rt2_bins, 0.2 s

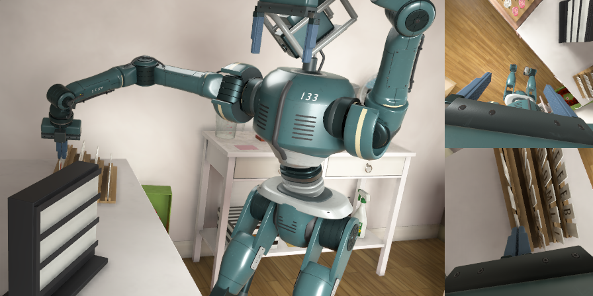R 380 -617 132, -23 -25 -94, -75 66 0, 2. L 399 120 556, 0 0 -100, 0 -100 0, 110. Base. Camera 1288 646 637, -78 -56 -28, -61 79 11

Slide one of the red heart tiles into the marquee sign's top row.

0 128 129 145 128 128 128 254 128 128 128 128 128 128 0 128 128 128
